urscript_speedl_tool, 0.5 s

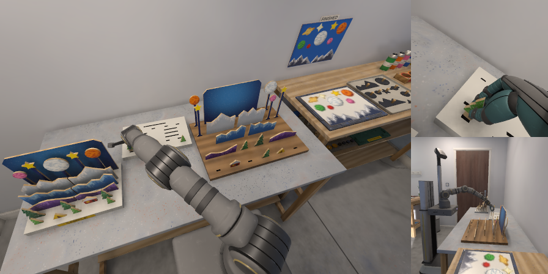R -358 696 547, -25 97 -6, -26 -1 97, 2, tips 12 33 105, 17 48 105, 4 47 106. Base. Head -18 49. Camera 760, 0 75 66, 100 0 0

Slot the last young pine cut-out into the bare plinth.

speedl(in_tool([-0.003, -0.004, 0.012, -0.07, -0.05, -0.11]), a=5)
rq_move(255)
set_thumb([0.000, 0.000, 0.000])
set_index([0.000, 0.000, 0.000])
set_middle([0.000, 0.000, 0.000])
set_base([0.000, 0.000, 0.000])
set_head([0.00, 0.00])
